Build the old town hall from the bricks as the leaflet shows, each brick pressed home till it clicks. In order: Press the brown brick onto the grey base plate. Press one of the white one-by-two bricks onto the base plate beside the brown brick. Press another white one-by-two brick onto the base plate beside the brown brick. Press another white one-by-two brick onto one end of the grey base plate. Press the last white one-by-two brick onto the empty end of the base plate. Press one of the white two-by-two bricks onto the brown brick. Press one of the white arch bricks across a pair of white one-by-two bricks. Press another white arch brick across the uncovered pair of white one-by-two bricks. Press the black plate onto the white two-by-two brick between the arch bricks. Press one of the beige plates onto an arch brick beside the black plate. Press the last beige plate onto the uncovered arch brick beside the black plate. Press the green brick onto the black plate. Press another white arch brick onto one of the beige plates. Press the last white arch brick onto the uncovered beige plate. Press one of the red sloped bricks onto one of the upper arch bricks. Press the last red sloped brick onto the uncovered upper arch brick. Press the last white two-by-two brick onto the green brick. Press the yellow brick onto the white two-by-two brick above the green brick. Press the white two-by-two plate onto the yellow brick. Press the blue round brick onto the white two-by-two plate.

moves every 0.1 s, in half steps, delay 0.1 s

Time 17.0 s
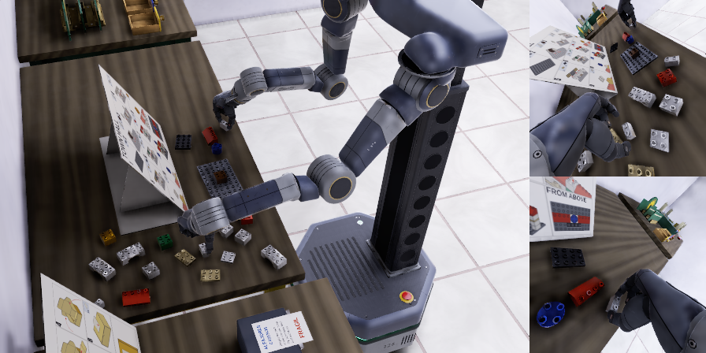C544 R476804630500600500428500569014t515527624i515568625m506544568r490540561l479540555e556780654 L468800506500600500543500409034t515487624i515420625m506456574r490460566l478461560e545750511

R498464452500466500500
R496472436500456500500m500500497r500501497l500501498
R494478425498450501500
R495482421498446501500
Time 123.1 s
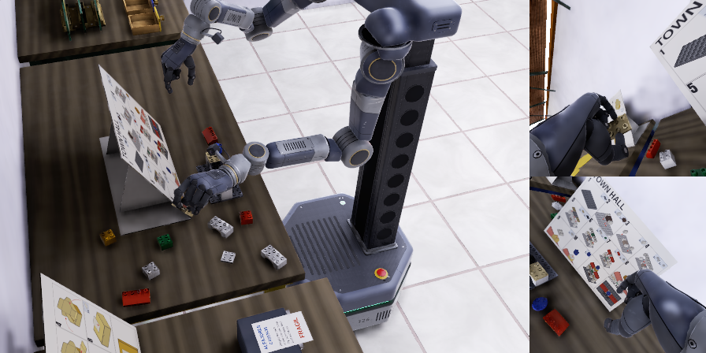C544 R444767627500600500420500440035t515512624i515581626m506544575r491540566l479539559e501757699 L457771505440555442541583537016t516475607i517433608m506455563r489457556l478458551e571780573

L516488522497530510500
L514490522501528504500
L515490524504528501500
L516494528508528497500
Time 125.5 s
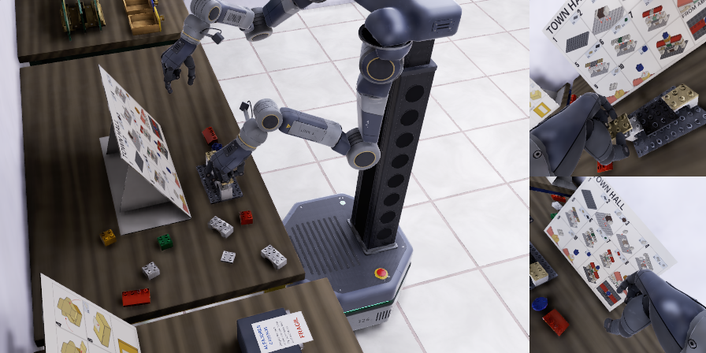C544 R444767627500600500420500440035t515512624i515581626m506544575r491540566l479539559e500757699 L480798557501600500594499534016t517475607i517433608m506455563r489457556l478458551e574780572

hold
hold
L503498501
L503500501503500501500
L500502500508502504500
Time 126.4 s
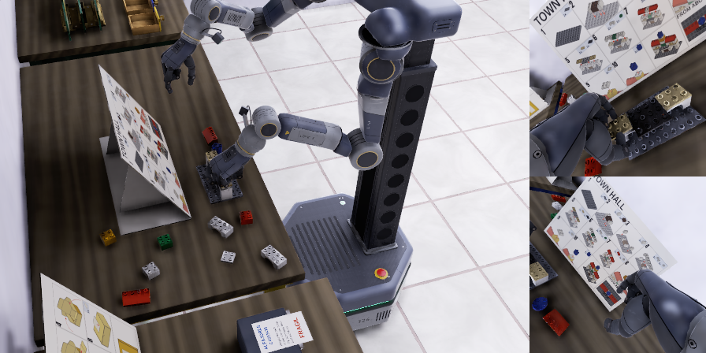C544 R444767627500600500420500440035t515512624i515581626m506544575r491540566l479539559e501757699 L479801559499600507594499533016t517475607i517433608m506455563r489457556l478458551e575780572

hold
L501502502
L500504500t498497499
L502504499
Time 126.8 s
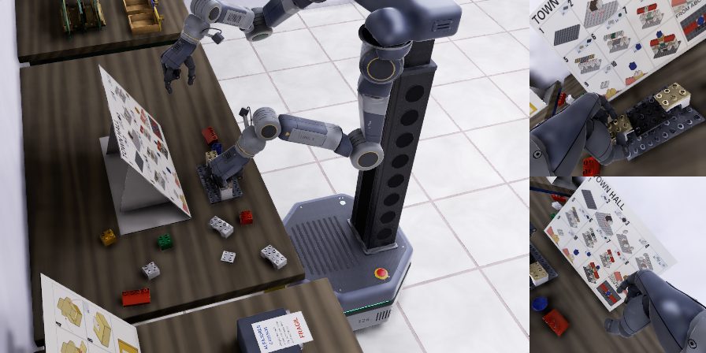C544 R444767627500600500420500440035t515512624i515581626m506544575r491540566l479539559e501757699 L479802559499600507594499533016t517475607i517433608m506455563r489457556l478458551e575780572

hold
hold
hold
L502504499i501505498
L502506499t500499499i501502499
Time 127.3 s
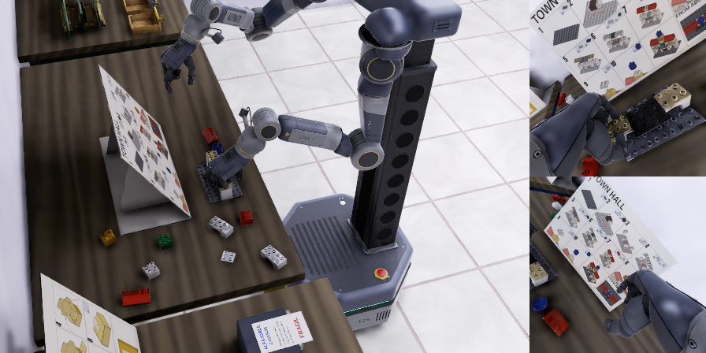C544 R444767627500600500420500440035t515512624i515581626m506544575r491540566l479539559e501757699 L478802559499600507594499533016t517475607i517433608m506455563r489457556l478458551e576780572

L502502499t500501500i500499500
L502494499t500502500i500498500
L502478499t499504500i499497500
L497466499498500501500t499505500i499496500
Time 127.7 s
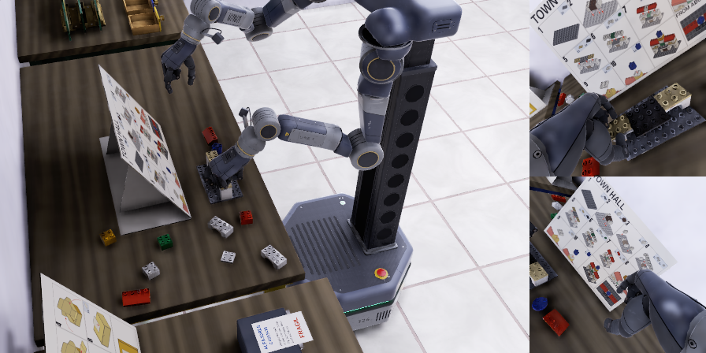C544 R444768627500600500420500440035t515512624i515581626m506544575r491540566l479539559e500757699 L478800559499600507594499533019t516477607i517431608m506455563r489457556l478458551e575780572

L472476493491500499500t499511504i498488503m500501505r500502503l501502503
L448490487487500498500t499509504m500502507r500501503l500501503
L462502488491500499500i499492503m500501509r500502507l500501504
L487510494m500500506l500501502
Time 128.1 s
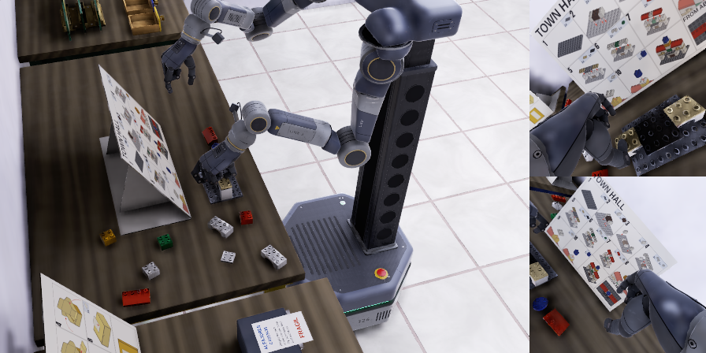C544 R444768627500600500420500440035t515512624i515581626m506544575r491540566l479539559e500757699 L471797557500600501594500533034t515487610i515420611m506457570r490459560l478459554e566779574

L502524499498500501500m500499504r500500504l501502504
L504534501r500500502
L504534501r500500502l501501503
L502534499m500500501
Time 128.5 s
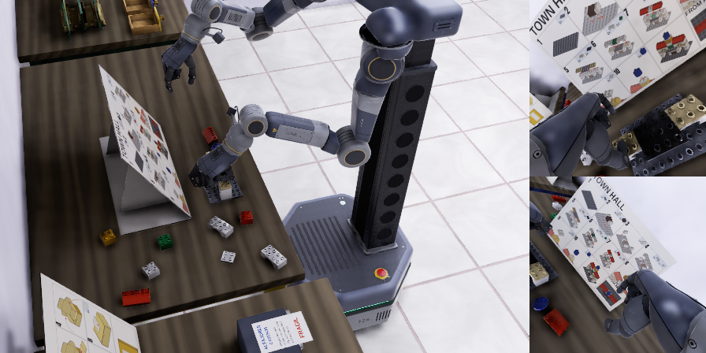C544 R445767628500600500420500440035t515512624i515581626m506544575r491540566l479539559e501757699 L471800557499600500594500533034t514486608i515419611m506456573r490459564l478461558e566779574

L501536497l500500502
L503530497t502501503r500500501
L505504496t503501503
L505472496t503501504
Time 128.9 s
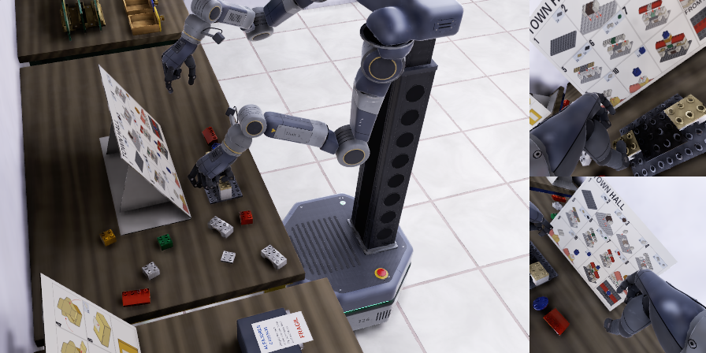C544 R444768627500600500420500440035t515512624i515581626m506544575r491540566l479539559e501757699 L471800557502600501594498533034t515486609i515419611m506456574r490459566l478461560e565779574

L504452499t502502503
L504446501t500501500
L505466502t499500499
L504488501
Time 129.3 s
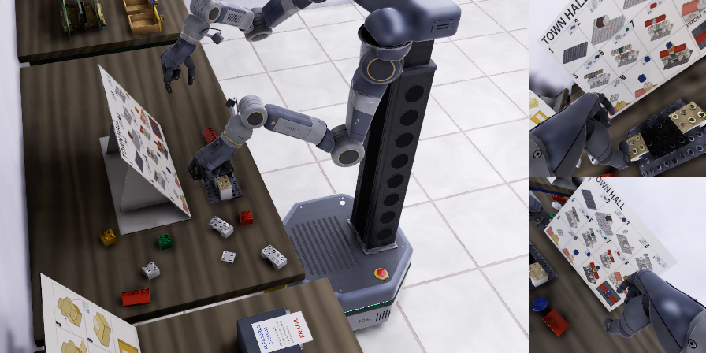C544 R444767627500600500420500440035t515512624i515581626m506544575r491540566l479539559e500757699 L471791556500600500594500533036t516488611i515419611m506456574r490459566l478461560e562779574

Lt499499499
hold
hold
L502498499
Lt500501501i499499502
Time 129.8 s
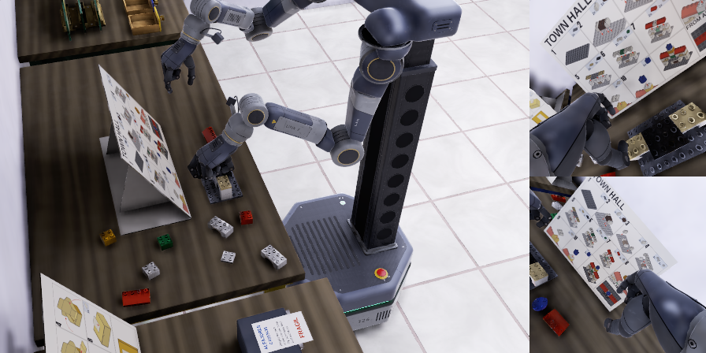C544 R444767627500600500420500440035t515512624i515581626m506544575r491540566l479539559e500757699 L471791556500600500594500533035t515487610i515419612m506456574r490459566l478461560e562779574

Lt501505507i499494508
Lt502512512i499485512
Lt501519512i500480510
Lt498519506i501484504
Lt501513501i501491500
